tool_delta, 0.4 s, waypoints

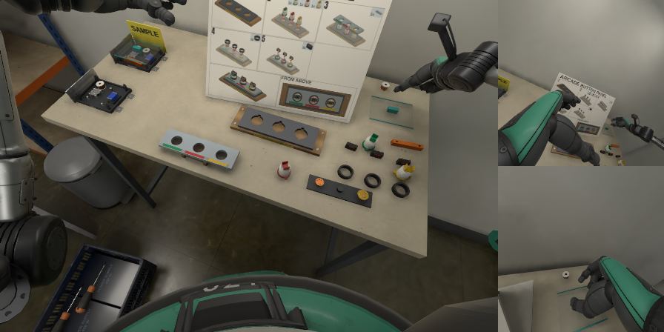R 411 430 503, -29 88 38, 79 -1 61, 19, tips 15 23 124, 16 71 126, 6 44 74, -10 40 66, -21 39 59. L -108 186 400, 93 36 -7, -5 -7 -100, 96, tips 15 12 123, 21 -106 124, 4 -106 125, -13 -107 122, -28 -104 102. Base. Camera 523, 1 86 51, 100 -1 0

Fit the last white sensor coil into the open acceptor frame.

R519573564498497503499t500500500i500500500m500500499r500500500l499500499 L500500500500500500500 B500500500
